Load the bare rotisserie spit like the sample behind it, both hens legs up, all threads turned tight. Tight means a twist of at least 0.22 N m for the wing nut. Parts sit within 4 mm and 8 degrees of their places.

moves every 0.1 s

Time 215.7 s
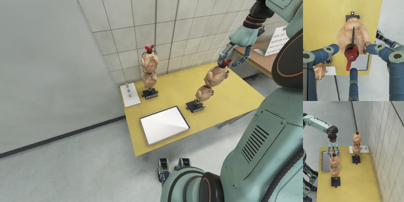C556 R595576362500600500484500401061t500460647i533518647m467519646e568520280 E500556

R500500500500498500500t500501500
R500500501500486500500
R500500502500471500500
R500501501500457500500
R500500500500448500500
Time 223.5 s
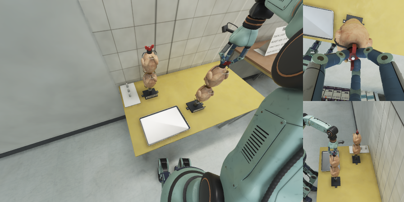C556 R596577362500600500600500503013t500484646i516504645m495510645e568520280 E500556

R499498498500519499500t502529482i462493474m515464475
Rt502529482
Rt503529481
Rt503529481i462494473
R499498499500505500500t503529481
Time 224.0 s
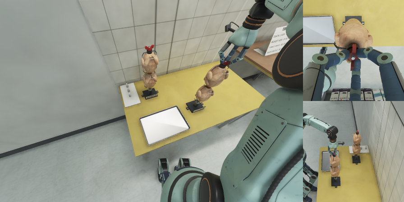C556 R596577362500600500598500482013t500484646i516505645m495510645e567520280 E500556

R498498498500525500500t503529482i461494473m514464475
R497499498500542499500t503529482
R497499498500532499500t503529481i460494472
R498499498500514499500t503529482
Rt503529481i459495471
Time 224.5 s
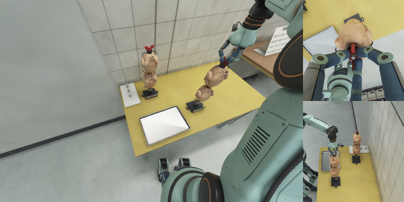C556 R595577362500600500583500444014t500484646i517504645m499511643e567519279 E500556

Rt503529481m510463477
Rt502522487i465494477m513472481
Rt501508496i488497495m505492495
Rt500499500i501501500m499501500
Rt500497500i502502500m496502501
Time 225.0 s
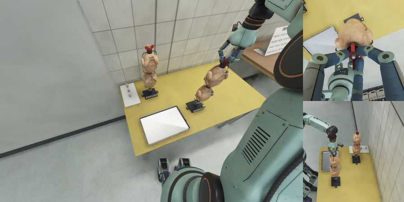C556 R595577362500600501583500444019t500482646i520503646m501513642e567519279 E500556

Rt500495500i502504500m493502502
Rt500483500i512511500m475510503
Rt500471499i520518500m458513502
Rt500479500i516514501m455513501
Rt500491500i509509500m469505499
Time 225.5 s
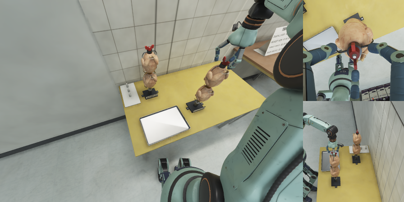C556 R595577362501600500582500443068t500456646i536519646m466525645e567519279 E500556

Ri502503500m494498500
R500499500m506495502
R500494500
R500488501
R501483503
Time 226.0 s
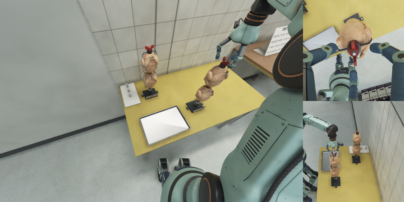C556 R595574362501600500582500442072t500457647i538522646m461522647e567520280 E500556

R502481505
R501488504m501500500
hold
hold
R500500500
R500498500
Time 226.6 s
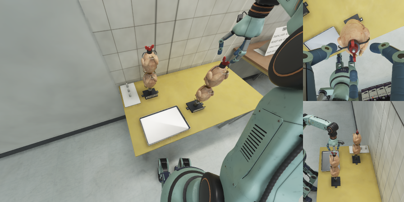C556 R595569363501600500582500442071t500457647i538522646m462522647e568521282 E500556

R500491500
R500483498
R497480488
R494481479
R492483472
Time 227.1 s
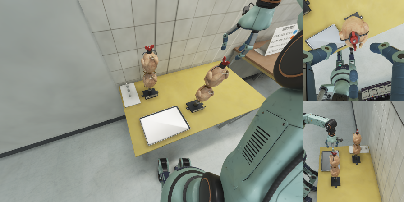C556 R594561359501600500582500443071t500457647i538522646m462522647e567519278 E500556

R491486471
R492488475
R494491480
R497495488
hold
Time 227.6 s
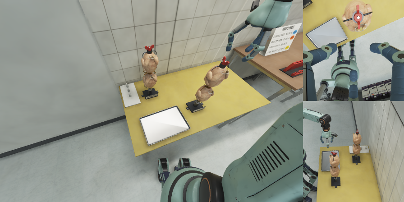C556 R590555347501600501582500443071t500457647i538522646m462522647e563512266 E500556

hold
hold
hold
hold
hold
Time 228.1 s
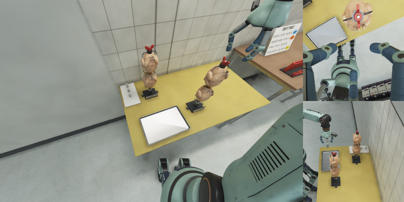C556 R590555347501600500582500443071t500457647i538522646m462522647e563512266 E500556

hold
hold
hold
hold
hold
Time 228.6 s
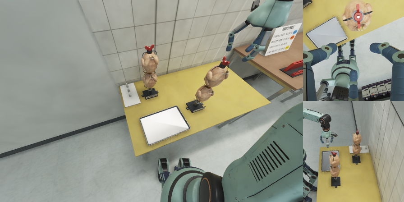C556 R590555347501600500582500443071t500457647i538522646m462522647e563512266 E500556

done
